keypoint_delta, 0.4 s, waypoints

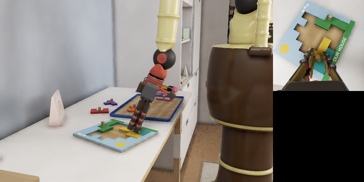R -8 356 1015, -39 92 6, 15 0 99, 25. Camera 400, 0 22 98, 100 1 0

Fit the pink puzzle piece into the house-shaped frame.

R504464508497500504499499503
